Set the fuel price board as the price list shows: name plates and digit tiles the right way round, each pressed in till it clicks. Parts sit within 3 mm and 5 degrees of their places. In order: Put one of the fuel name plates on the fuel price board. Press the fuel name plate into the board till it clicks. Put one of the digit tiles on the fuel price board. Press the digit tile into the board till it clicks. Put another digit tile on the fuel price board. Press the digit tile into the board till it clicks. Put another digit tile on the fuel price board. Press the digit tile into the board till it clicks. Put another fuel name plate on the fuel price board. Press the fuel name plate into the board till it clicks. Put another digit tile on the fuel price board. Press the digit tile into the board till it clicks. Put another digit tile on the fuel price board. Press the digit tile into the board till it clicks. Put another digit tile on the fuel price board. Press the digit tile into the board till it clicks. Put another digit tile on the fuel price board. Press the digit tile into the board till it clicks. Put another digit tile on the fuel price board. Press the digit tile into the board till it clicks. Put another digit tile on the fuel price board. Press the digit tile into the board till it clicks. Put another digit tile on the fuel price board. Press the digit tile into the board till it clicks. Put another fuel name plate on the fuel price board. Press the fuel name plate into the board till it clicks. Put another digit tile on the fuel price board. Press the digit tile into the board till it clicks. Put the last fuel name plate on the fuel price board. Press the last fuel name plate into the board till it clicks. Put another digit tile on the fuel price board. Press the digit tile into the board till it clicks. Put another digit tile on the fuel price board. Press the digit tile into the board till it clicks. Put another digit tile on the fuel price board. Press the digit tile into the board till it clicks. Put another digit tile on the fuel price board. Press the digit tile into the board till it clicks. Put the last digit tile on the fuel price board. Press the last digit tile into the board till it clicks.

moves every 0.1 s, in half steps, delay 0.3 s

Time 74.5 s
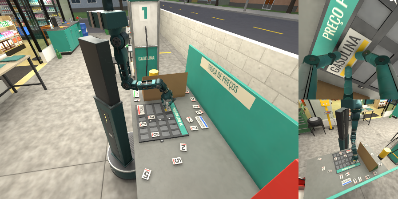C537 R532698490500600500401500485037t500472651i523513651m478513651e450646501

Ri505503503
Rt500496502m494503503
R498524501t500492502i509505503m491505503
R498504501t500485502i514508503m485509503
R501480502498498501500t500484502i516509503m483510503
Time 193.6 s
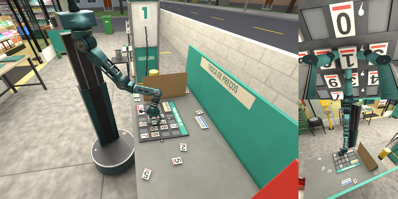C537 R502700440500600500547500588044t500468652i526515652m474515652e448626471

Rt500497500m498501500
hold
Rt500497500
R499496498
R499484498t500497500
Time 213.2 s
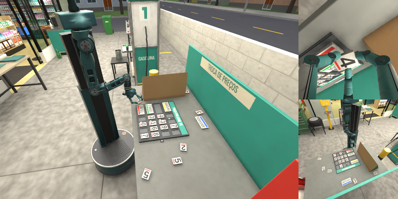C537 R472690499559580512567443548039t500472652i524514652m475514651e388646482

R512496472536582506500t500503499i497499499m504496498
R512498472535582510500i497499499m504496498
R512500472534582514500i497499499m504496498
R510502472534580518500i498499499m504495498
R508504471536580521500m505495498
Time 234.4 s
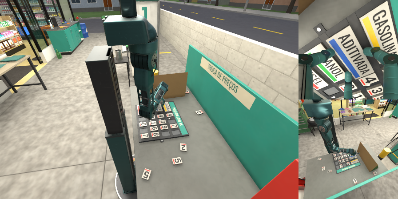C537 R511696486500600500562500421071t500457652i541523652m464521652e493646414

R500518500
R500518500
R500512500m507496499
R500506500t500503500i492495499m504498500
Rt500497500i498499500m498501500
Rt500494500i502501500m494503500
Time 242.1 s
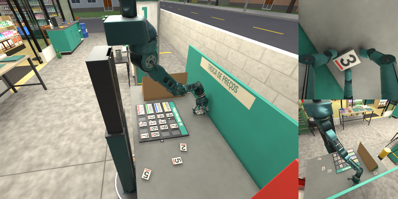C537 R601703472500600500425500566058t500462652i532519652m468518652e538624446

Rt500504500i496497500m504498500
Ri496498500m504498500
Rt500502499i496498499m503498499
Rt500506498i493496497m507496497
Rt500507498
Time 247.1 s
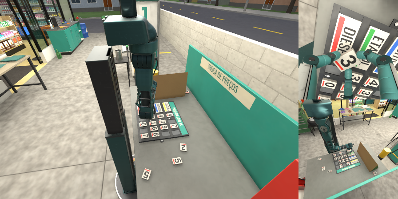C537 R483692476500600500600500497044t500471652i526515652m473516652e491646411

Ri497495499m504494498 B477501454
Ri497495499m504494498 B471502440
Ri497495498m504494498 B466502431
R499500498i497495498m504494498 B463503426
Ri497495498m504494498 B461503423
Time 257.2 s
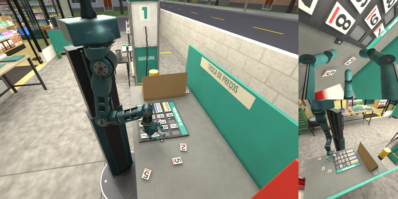C537 R516688397560579509574440529058t500462653i532519652m468519652e429645400

R450508395471456527500
R446510396471454533500
R444512395471452539500
R443514399475454542500
R448514409480460540500
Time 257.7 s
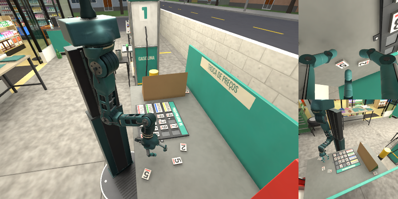C537 R508690371541590510563463568058t500462653i532519652m468519652e436646404

R456512424486466533500
R468510446489476524500
R479508464493486515500
R491504483496494507500
hold
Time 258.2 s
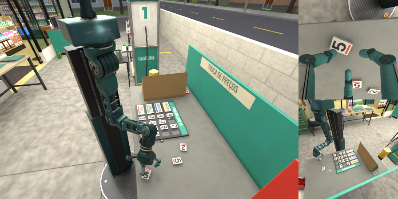C537 R493693347507600503540494592058t500462653i532519652m468519652e444646401

hold
R502504501
R502522501500498500500
R503542503
R501544502
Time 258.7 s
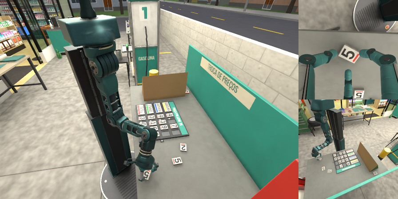C537 R490694343500600500534500594058t500462653i532519652m468519652e445646400

R500532500
R500516500
R500506500
hold
Rt500503500i498499500m502499500
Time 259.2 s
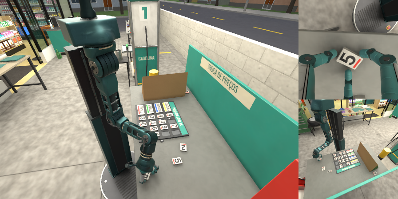C537 R490702343500600500533500594058t500462653i532519652m468519652e445646401

Rt500506500i493496500m507496500
Ri492495500m508495500
Rt500506500i496498500m504498500
Rt500503500i499500500m501500500
Rt500504498i495497498m504497498
R500498500t500505498i492495497m508496497
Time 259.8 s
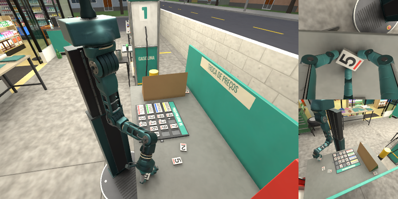C537 R490703343500600500533500594047t500467653i527516652m473516652e445646401

R500490500
R500478500t500505499i492496498m508496498
R500466500
R500460500
R500472500
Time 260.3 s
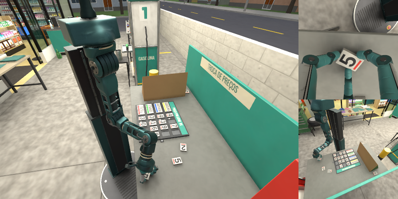C537 R490701343500600500533500594044t500470652i526515652m474515652e445646401

hold
hold
hold
R504494520501488502500
R508488542502476507500
R513482569503460509500
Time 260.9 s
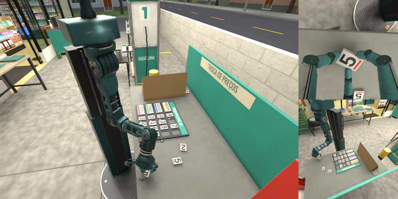C537 R490695343500600500533500594044t500470652i526515652m474515652e445646400

R515480588505448512500
R517484608505436516500
R517488616505428518500i492497497m508497497
R509492620506422514500i492497497m508497497
R501494620506418508500i492497497m508497497
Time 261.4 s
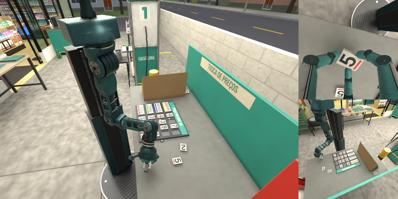C537 R493692355494600501508499600044t500470652i526515652m474515652e440646403

R492498617507416498500i492497498m508497498
R483500610509416490500i492497498m508497498
R479504604514416490500i492497498m508497498
R477506602514416490500i491497497m508497497
R475510601514416490500i491497497m508497497
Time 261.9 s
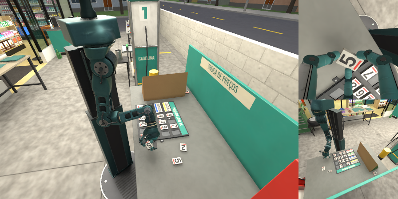C537 R494690385485599495443496582044t500470652i526515652m474515652e428644398

R474516599513418491500i491497497m508497497
R474522590512426493500i491497498m508497498
R479524577508438494500i491497498m508497498
R482522557505454497500i491497498m508497498
R488516538504470499500i491497497m508497497
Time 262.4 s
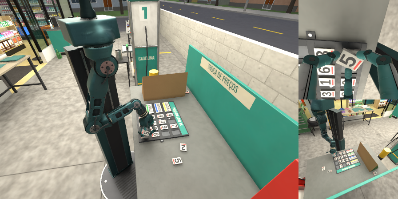C537 R489692410497600497403498522044t500470652i526515652m474515652e418639380

R494510519504484499500i491497497m509497498
R498504508i491497497m509497498
Ri492498497m508498497
Ri492498497m509497497
Ri491498497m508498497
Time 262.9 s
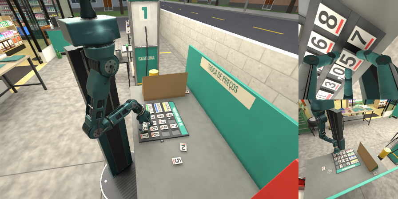C537 R485696423500600500401500486044t500470652i526515653m474515652e422639373

R500508500i491497498m508498498
R500518500i491497498m508498498
R500518500i491497497m509498497
R500512500t500503499i493498498m507498498
R500506500t500501499i498499499m502499499
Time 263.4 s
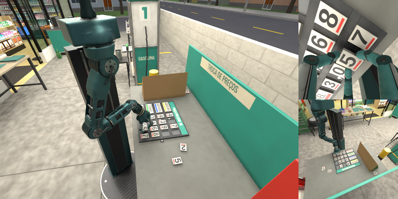C537 R485697424500600500401500485044t500470652i526515652m474515652e422638373

Rt500499500i501500500m499500500
Rt500499500i501501500m499501500
Rt500498500i502501500m498501500
Rt500498500m498501500
Ri502501500m498501500
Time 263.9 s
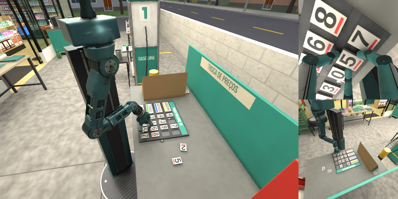C537 R485700424500600500401500485046t500469652i527516653m473515652e422638373

Ri502501500m497502500
R500498500i502501500
R500486500i502501500
R500476500t500503500i501501500m500500501
R498480499t500508500m506496501
Rt500512500m509495500
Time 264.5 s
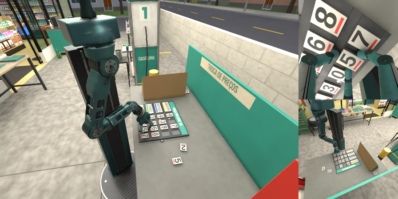C537 R485700424500600500401500485048t500467652i528516652m472516652e422638373

R498500499t500507500m510494500
R498502499t500502499i493496499m504498499
R498502499t500502500i499499500m501499500
R498504499t500503500i495497500m502499500
R500508500i492495501
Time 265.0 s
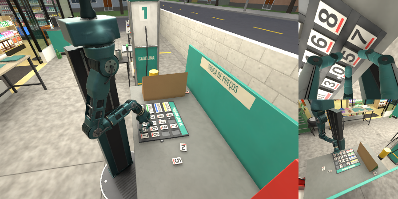C537 R485696424500600500401500485037t500477652i529517652m479512652e422638372

R500514500t500502499i497498499m503498499
R500518500t500505498i494496497m508496497
R500522500t500500501i496498500m500500501
R500522500499500502500i498499501
Rm497502502
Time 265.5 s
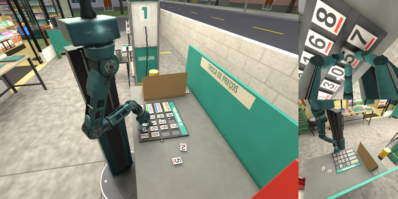C537 R484698424500600500401500485027t500480652i522512652m482510652e422638372

R498520499i499499502
hold
R498516499t500493501i502501502m493504502
R498500499t500485501i508505502m486508502
R501482496499502502500t500477501i515509502m479512502
R518472481500512500500t500476500i518511501m478513500
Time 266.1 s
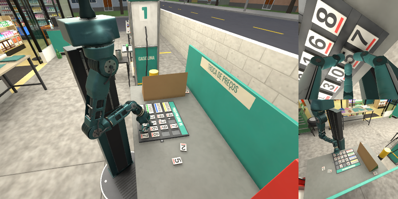C537 R485698424501600500401501485021t500482651i519511651m486508651e422638372

R538472459500526500500t500492500i509505500m491505500
R557482436500540500500t500501500i501501499m500500499
R572488422498548499500t500505500m504498500
R581496414498550499500t500503500i498499500
R582500410498550499500
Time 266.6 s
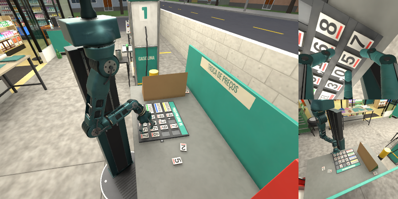C537 R488694420500600500400500494067t500457652i535520653m463521652e420639376

R581502407498548499500
R581500407498544499500
R578500409498542499500
R578500409498540499500
R578500409498540499500
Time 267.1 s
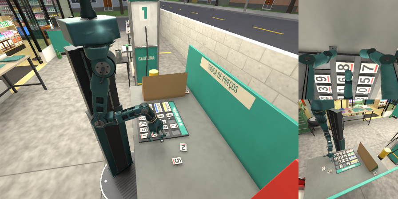C537 R507693398500600500407500536059t500462652i533519653m467519652e426644397

R576500410498538499500
R569502419498532499500
R556504432498526499500
R540504452498520499500
R526502468498514499500
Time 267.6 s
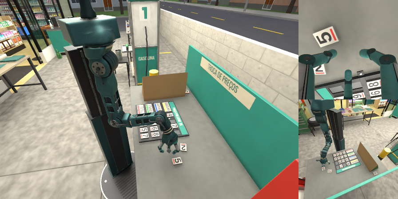C537 R526693375499600501425499566059t500462652i533519653m467519652e450646398

R513500485
R506500495
hold
hold
R499524502
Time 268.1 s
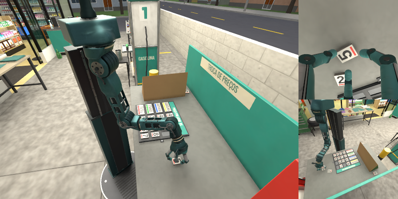C537 R536694363499600500436499577059t500462652i533519653m467519652e462645394

R498544501
R497546503
R499532502
R500518500
R500506500501500498500
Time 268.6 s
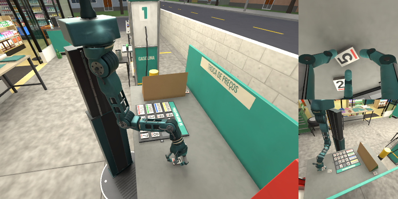C537 R536700363499600500436500577059t500462652i533519653m467519652e462645395

hold
Rt500502500i497498500m502499500
Rt500508500i492496500m507496500
Rt500501500i498499500m502499500
Rt500504499i494496498m506496498
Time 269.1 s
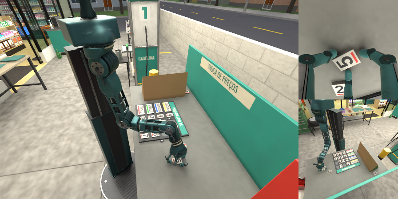C537 R536703363500600500436500577059t500462652i533519653m467519652e461645395

Rt500504500i496498500m503498500
Rt500504500
Rt500499500i499500500m500500501
Rt500502499i495497498m505497498
R500500500t500504498i494497497m506496497
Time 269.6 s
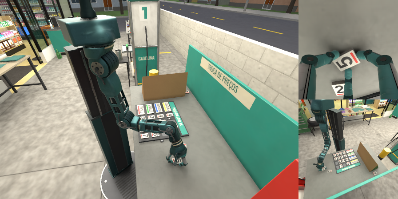C537 R536703363500600500436500577045t500468652i526515653m473516652e461645395

R500490500t500506499i494496498m507496498
R500478500
R500466500m505497499
R500460500
R500472500
hold
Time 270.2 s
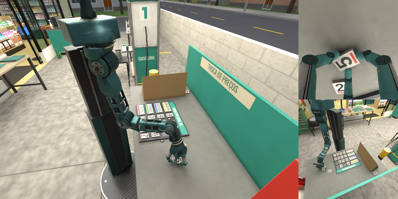C537 R536701363500600500436500577043t500469652i524514652m474515652e461645395

hold
R497492518
R492486541
R483484570
R476488591501502498500
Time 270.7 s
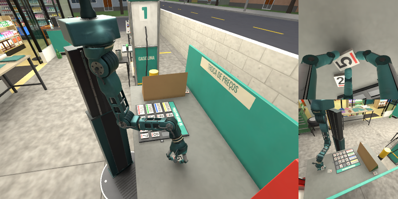C537 R536695363500600500436500577043t500469652i524514652m474515652e461645395

R473492609500502500500
R470498618
R469502622500500500500t500505498m505496498
R470502620
R472510606
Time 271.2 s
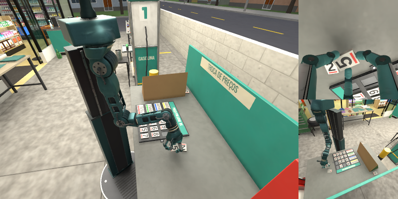C537 R532692381501600500437501577043t500469652i524514652m474515652e455646399

R477518589504500501500i496497499m505496498
R483522564503500503500m505496498
R490518541m505495498
R496510520501500502500i495497498m505495498
Rm505495498
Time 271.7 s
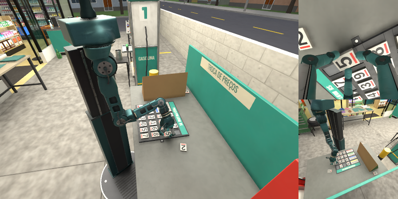C537 R524694410502600499437502578043t500469652i524514652m474515652e451646401

Rm505495498
R498500499m505495498
Rm505495498
Rm505495498
R500504500i496497499m505495498
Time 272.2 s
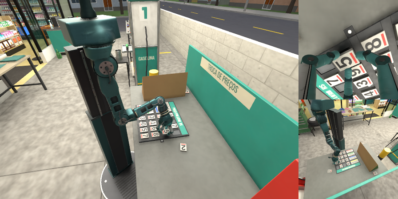C537 R523697415500600500437500578043t500469652i524514652m474515652e452646401

R500514500i496497499m505495498
R500518500i496497499m505495498
R500516500i496497498m505495498
R500508500t500503499i498498499m502497499
Rt500501500i500500501m501500500
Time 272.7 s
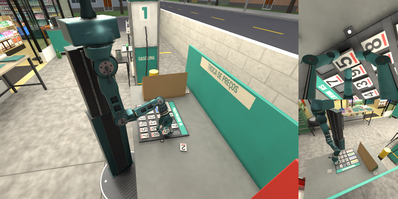C537 R523698415500600500437500578043t500469652i524514652m474515652e452646401

Rt500499500i501501500m499500500
R500500500t500498500i501501500m499501500
Rt500498500i502501500m498501500
Rt500498500i502501500m498501500
Rm498501500
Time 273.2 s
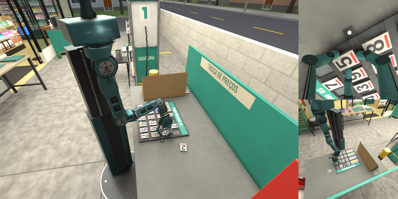C537 R523700415500600500437500577045t500468652i525515653m474515652e452646401

Rt500501500m497502500
R500492500
R500480500
R502476501t500504500i495497500m503498501
R504486501t500510500i490494500m509495501
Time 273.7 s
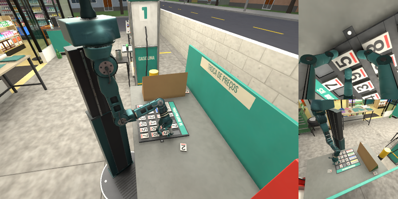C537 R523700415500600500437500578049t500465652i527516652m473516652e452646401

R504498499t500512500m510494500
R506502500t500505500i495497500m505497500
Rt500505500i498499500m505497500
Rt500503499i496497498m504498498
R500502500t500502500i499500500m502499500
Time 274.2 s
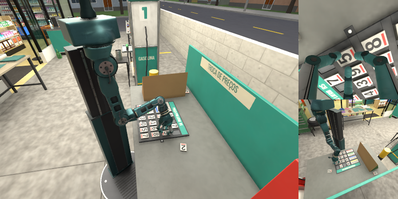C537 R523696415500600500437500577032t500475652i520511653m478513653e452646402

Rt500501499i497498499m503499499
R500506500t500504499i494497498m506497498
R500510500t500501500i499500500m501500500
R500518500t500499501i503502501m498501501
R500524500
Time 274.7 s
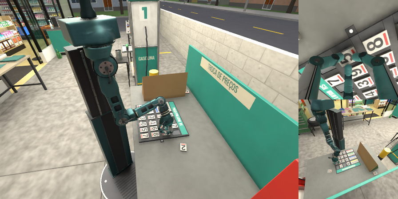C537 R524697415500600500437500577023t500480652i516509652m483510652e453646402

R500528500
Rt500497502i505503502m497502502
R500526500t500496502i505503503m496502503
Rt500499501i501501501m499500501
Rt500502500i497498499m504498499
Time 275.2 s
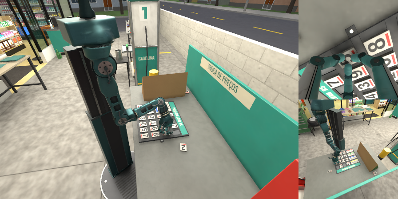C537 R524699415501600500437501578018t500482651i514508650m485509651e453646402

R500514500t500501500i499499500m502499500
R500490500t500492501i507504501m494504501
R509476492501508502500t500483502i516509502m484509502
R527470475500522500500t500481502i518510502m482510502
R546476451500540500500
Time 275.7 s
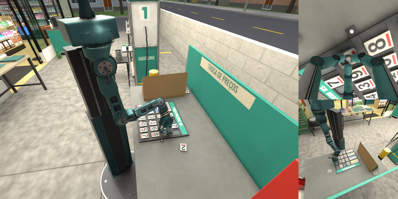C537 R524699415501600500437501578015t500483650i513507650m487508650e453646402

R562484433499556502500t500495500
R574492422499564502500
R579498420500566500500
R573502424500562500500
R560502433498554499500
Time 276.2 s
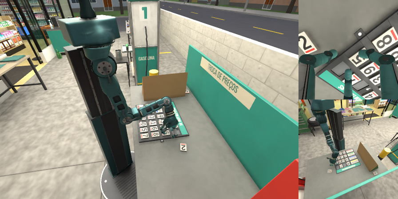C537 R532693407500600500458500591057t500463653i531518652m469518652e463645404

R545502447498542499500
R530502463498530499500
R517502478498518499500
R507502492
hold
